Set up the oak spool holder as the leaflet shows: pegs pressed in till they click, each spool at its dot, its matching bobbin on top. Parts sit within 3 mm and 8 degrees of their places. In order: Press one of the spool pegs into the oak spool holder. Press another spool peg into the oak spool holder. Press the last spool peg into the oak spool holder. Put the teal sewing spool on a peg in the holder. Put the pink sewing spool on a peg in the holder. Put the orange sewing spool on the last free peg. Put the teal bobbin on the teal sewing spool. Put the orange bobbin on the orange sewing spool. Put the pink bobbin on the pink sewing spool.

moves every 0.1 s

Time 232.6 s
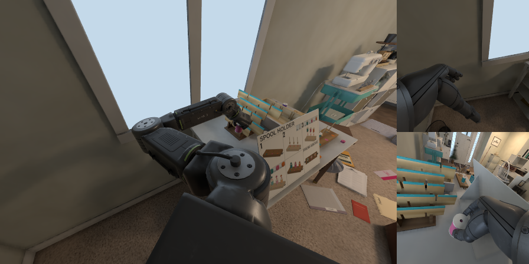C541 R550601383504593537600499490018t513518604i512560605m505538552r492535547l482535543e461571330 L395557269537586534568500427081t513510603i518411604m503410605r489410602l476412586e399562174 E434541

R495482502
R497487502
hold
hold
R501500500
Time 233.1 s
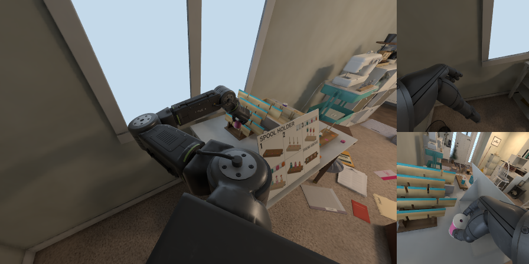C541 R548595383504593537600500490018t513518604i512560605m505538552r492535547l482535543e460568330 L395557269537586534568500427081t513510603i518411604m503410605r489410602l476412586e399562174 E434541

hold
hold
R501504503500496498500
R501508506499492496500
R501513509499487494500
R500516511499483493500t499512498r499501500
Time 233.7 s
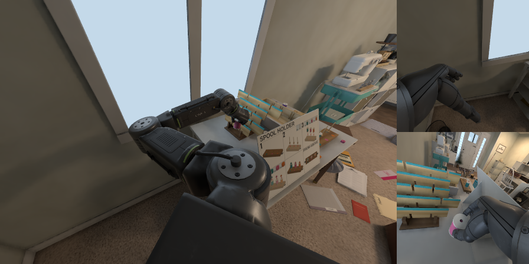C541 R548598385505593537600494501018t513518604i512560605m505538552r492535547l482535543e460570329 L395557269537586534568500427081t513510603i518411604m503410605r489410602l476412586e399562174 E434541

R498518512500480492500
R496517512501479492500e503527490
R494517512502479493500
R492516512502479493500
R491515512503479494500
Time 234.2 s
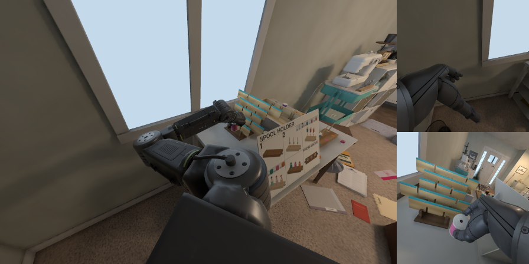C541 R545605390504592539593483532018t511517604i512559605m505538552r491536547l482535543e461582325 L395558269537586534568500427081t513510603i518411604m503410605r489410602l476412586e399562174 E434541

R489514512503479494500t502513497
R487513512504479495500
R485513511504479496500
R483512511504478496500 L500500499
R482511510504478497500 L499500497500499500500e500494494
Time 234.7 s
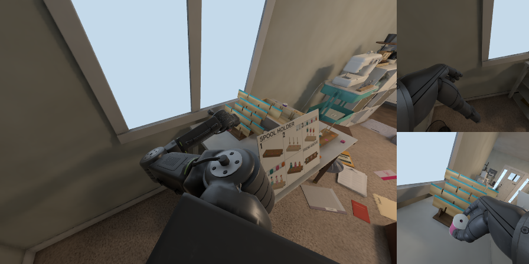C541 R538611395497590544577473558018t513518604i512559605m505538552r491536547l482535543e465595318 L395558269537586534568500427081t513510603i518411604m503410605r489410602l476412586e399562174 E434541

R479510510505478498500 L496499494500498500500e501494488
R477509509505478499500 L493499491500497500500e501490486
R476508508505478499500 L490499487500496500500e502489482
R474508508504478500500 L488500484500495500500e504488477
R472507507504478500500e514517488 L485499481500494500500e505486474
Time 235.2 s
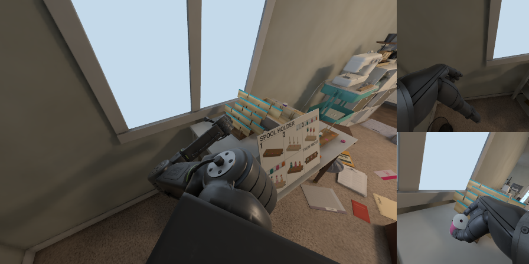C541 R528613399486587547556467576018t513518604i512559605m505538552r491536547l482535543e471606312 L391557265535586536571500430081t513510603i518411604m503410605r489410602l476412586e400557167 E434541

R471506506504478501500 L484499478500493500500e506485473
R469506505503477502500 L483501475500492500500e507486470
R467504505503477502500 L481499473500491501500e510487469
R465503503502477503500 L481499470500491501500e511491470
R464503501502478503500 L481500468499490500500
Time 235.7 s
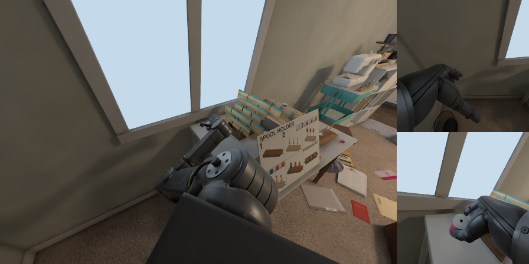C541 R512616400467584543525464590018t513518604i512559605m505538552r491536547l482535543e476612309 L382558252530586541580500441081t513510603i518411604m503410605r489410602l476412586e404552155 E434541

R461501500501478503500 L481500466499490500500
R460500498501478503500e510510495 L482500464500490500500
R459498496501477503500e518515493 L483500463500490500500
R458498494500477504500e528520491 L484500462500489500500
R457497493499477504500e541524489 L485499461499489500500
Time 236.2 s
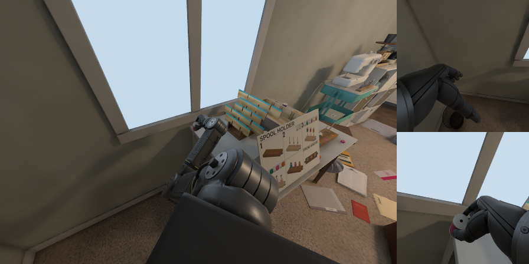C541 R493615398452582530495463593018t513518604i512559605m505538552r491536547l482535543e482617306 L374558235523586545589500454081t513510603i518411604m503410605r489410602l476412586e410552143 E434541

R455497490498477504500e548524491 L486499461499489500500
R454496487498477503500e550520494 L488499460499490500500
R453495484497477503500e546514499 L489500461500490500500
R452493482497478503500e543509504 L491500462500490500500
R451492479496478502500e541505508 L492500463500490500500
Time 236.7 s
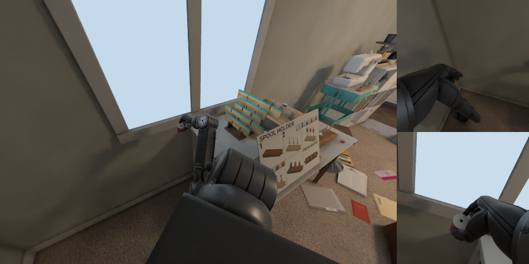C541 R472612391443581510466465587018t513518604i512559605m505538552r491536547l482535543e502624305 L368557218516586548595500469081t513510603i518411604m503410605r489410602l476412586e418552132 E434541

R451491475496478502500e540501513 L494500464499490500500
R451489472495477501500e538496518 L495500466499491500500
R451488469495477501500e535492523 L496500469499492500500
R451486466494478500500e532487528 L497500471499492501500
R452485463494479499500e529483531 L498500474500493501500
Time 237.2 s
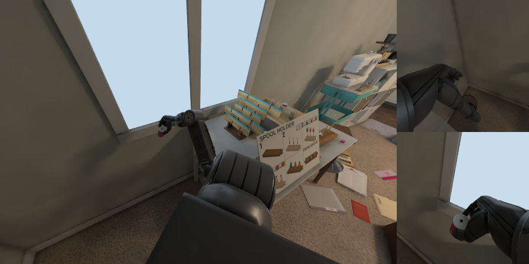C541 R450607377444581485439471573018t513518604i512559605m505538552r491536547l482535543e518623313 L366558203509586549598500482081t513510603i518411604m503410605r489410602l476412586e427551124 E434541

R454483461494480498500e525478536 L499499477500494500500
R456481458495480498500e521473539 L499499481500495500500
R459480456495481497500e516468542 L500500485499496500500
R462479454496483496500e511463543 L500500490499497500500
R464477453496484495500e505457545 L500500493
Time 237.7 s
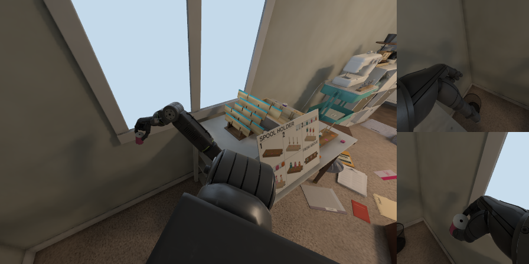C541 R432598356456583466419479554018t513518604i512559605m505538552r491536547l482535543e526611331 L366558195506587550599500489081t513510603i518411604m503410605r489410602l476412586e433551120 E434541

R467474452497486494500e498452545 L500499497500499500500
R470472452497487493500e491448543
R474469451499490492500e482446539
R477466452500492491500e472449532 L501500501
R481462454502496490500e462452525
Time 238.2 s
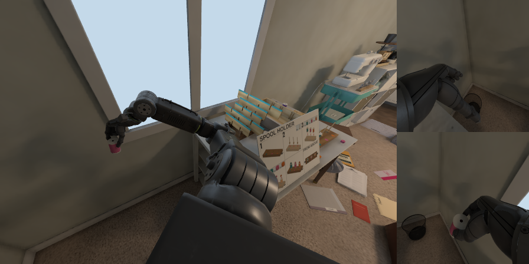C541 R420585334473587458409491540018t513518604i512559605m505538552r491536547l482535543e521589348 L365558195505587550599500489081t513510603i518411604m503410605r489410602l476412586e433551119 E434541

R484459458504499489500e455453519
R489462468506503489500e460453515
R493469480506505491500e472451512
R497480491504505495500e487463508
R500490498502503498500
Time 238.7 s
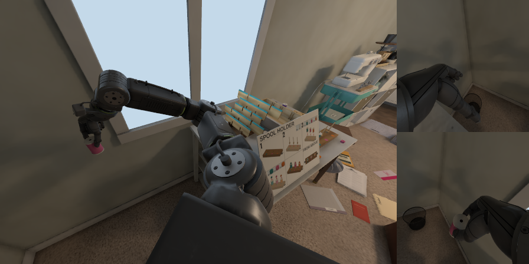C541 R416572323484593466410500543018t513518604i512559605m505538552r491536547l482535543e506569355 L366558195505586550599500489081t513510603i518411604m503410605r489410602l476412586e433551119 E434541

hold
hold
hold
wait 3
L501499502
hold
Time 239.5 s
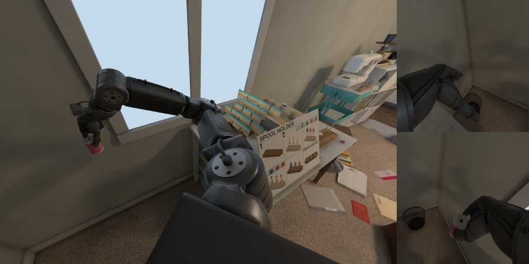C541 R416572323484593467410500544018t513518604i512559605m505538552r491536547l482535543e506567355 L366558195505586550599500489081t513510603i518411604m503410605r489410602l476412586e433551119 E434541

hold
hold
B499500499
B493504496
B481510489
R503499499 B468517482
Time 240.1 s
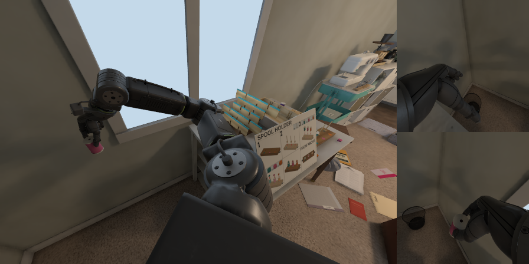C541 R417572322484593466410500544018t513518604i512559605m505538552r491536547l482535543e507567354 L366558195506587550599500489081t513510603i518411604m503410605r489410602l476412586e434551118 E434541

B458522476
B451527472
B449529470
B451528471
B456524474
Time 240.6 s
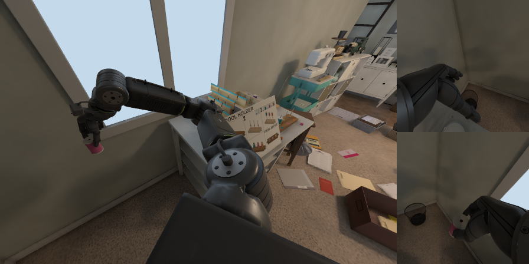C541 R416572322484593466410500544018t513518604i512559605m505538552r491536547l482535543e506567354 L365557194505587550599500489081t513510603i518411604m503410605r489410602l476412586e433550118 E434541

B464519479
B476513486
B489506493
B497499497
B500492498
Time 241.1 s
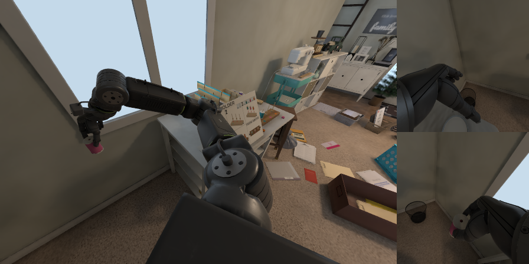C541 R416572323483593467410500544018t513518604i512559605m505538552r491536547l482535543e506567355 L365558195505586550599500489081t513510603i518411604m503410605r489410602l476412586e433551119 E434541

B499486496
B497481494
B496476491
B495471489
B494465487
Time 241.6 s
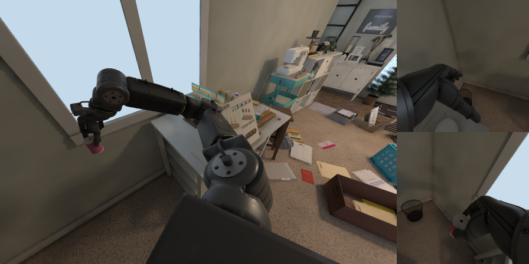C541 R417572322484593467410500544018t513518604i512559605m505538552r491536547l482535543e506567355 L366558194505586550599500489081t513510603i518411604m503410605r489410602l476412586e434550119 E434541

B494460486
L502499502 B493455484
B492451483
B491446481
B491443479
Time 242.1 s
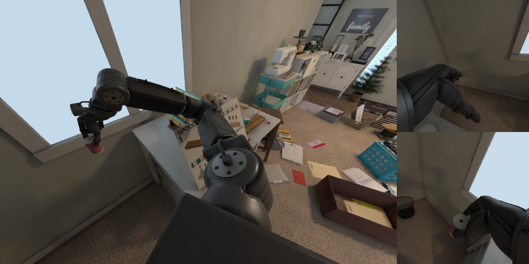C541 R417572322484593467410500544018t513518604i512559605m505538552r491536547l482535543e507567354 L366558194505586550599500489081t513510603i518411604m503410605r489410602l476412586e435550118 E434541

B490440478
B490437477
B489434476
B488431475
R501499498 B488429475
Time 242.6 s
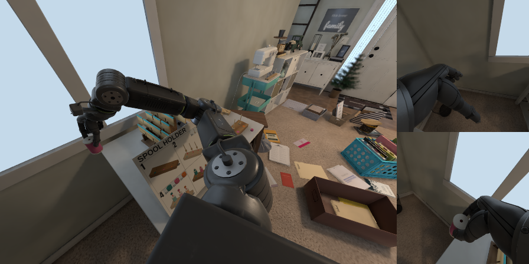C541 R416572322484593466410500544018t513518604i512559605m505538552r491536547l482535543e509567357 L365558194506587550599500489081t513510603i518411604m503410605r489410602l476412586e435550122 E434541

B488428474
B488427474
B487426473
B487426473
B488426474
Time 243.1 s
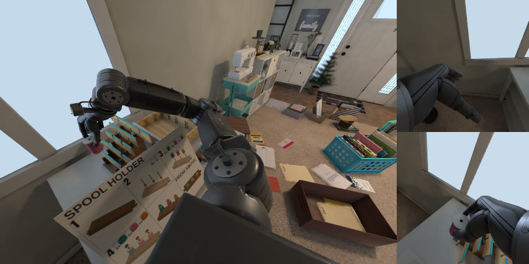C541 R417572322484593466410500544018t513518604i512559605m505538552r491536547l482535543e507567354 L366558194506587550599500489081t513510603i518411604m503410605r489410602l476412586e434550118 E434541

B488427474
B488428474
B488430474
B488432475
B489434476
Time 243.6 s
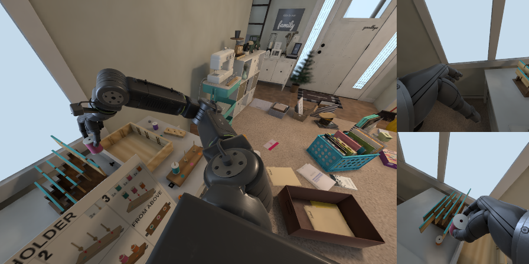C541 R417572322484593466410500544018t513518604i512559605m505538552r491536547l482535543e506567354 L366558194505587550599500489081t513510603i518411604m503410605r489410602l476412586e434550118 E434541

B490437478
B490440479
B490444480
B491447481
B492452482
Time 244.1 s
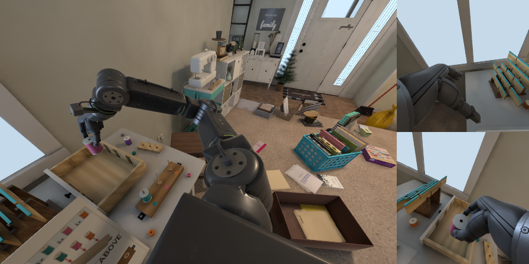C541 R417572322484593466410500544018t513518604i512559605m505538552r491536547l482535543e506567354 L366557194505587550599500489081t513510603i518411604m503410605r489410602l476412586e434550118 E434541

B493456484
B494461486
B495466488
B496471490
B497477492
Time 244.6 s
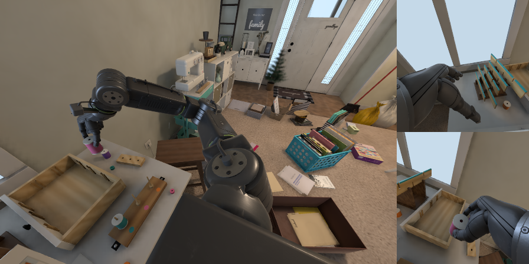C541 R416572322484593466410500544018t513518604i512559605m505538552r491536547l482535543e507567355 L366557194505587550599500489081t513510603i518411604m503410605r489410602l476412586e434550119 E434541

B497482494
B498488495
B499494497
hold
hold
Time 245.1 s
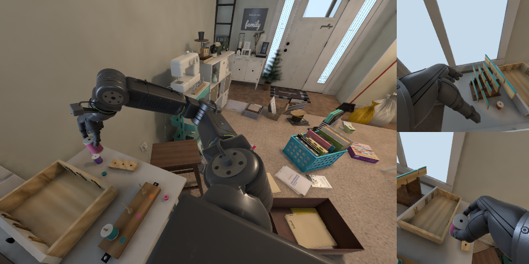C541 R416572322483593466410500544018t513518604i512559605m505538552r491536547l482535543e506567354 L366557194505587550599500489081t513510603i518411604m503410605r489410602l476412586e433550118 E434541

hold
hold
hold
E502500
E518502
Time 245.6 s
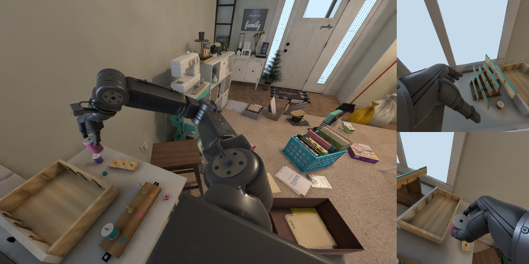C541 R417572322484593467410500544018t513518604i512559605m505538552r491536547l482535543e506567354 L366558195506587550599500489081t513510603i518411604m503410605r489410602l476412586e434550118 E434541

E547505
E581509
E607512
E617513
E609512
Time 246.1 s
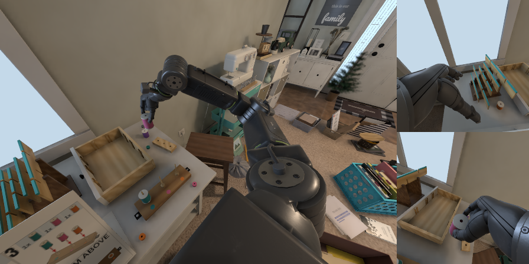C543 R453571345473593474430500572018t513518604i512559605m505538552r491536547l482535543e548566345 L362557242522587545590500456081t513510603i518411604m503410605r489410602l476412586e400550148 E454543

E582509
hold
hold
hold
hold
